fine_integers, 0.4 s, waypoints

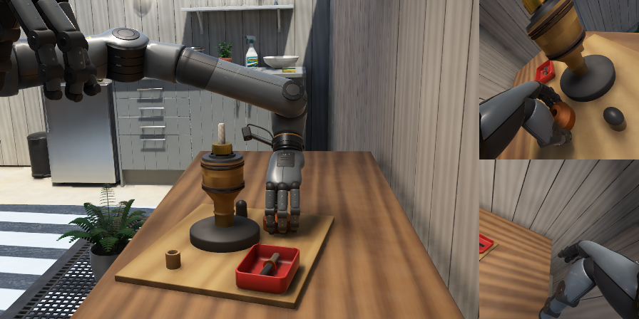R 506 10 352, 0 0 -100, 100 0 0, 96, tips 17 -13 122, 29 106 123, 6 107 125, -18 107 121. L 534 528 28, 0 -1 -100, -35 94 -1, 51, tips 17 -15 123, 27 -83 125, 6 -83 124, -15 -79 121. Base. Camera 914 -341 398, -45 85 -25, 89 46 -2
50557,1044,35151,22210,22212,-3,9600,1684,-1273,12193,2906,10597,12349,560,10701,12461,-1797,10680,12108,53393,52763,2830,-5531,30919,-94,5123,1662,-1533,12343,2685,-8298,12474,560,-8314,12422,-1541,-7861,12136,0,0,0

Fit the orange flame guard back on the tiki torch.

50553,1025,35161,22202,22204,18,9600,1682,-1267,12194,2905,10594,12350,560,10697,12462,-1797,10676,12109,53419,52769,4109,-5933,30847,-96,3623,1803,-3019,12146,2585,-6998,12374,560,-7714,12422,-1541,-7561,12136,5,0,1
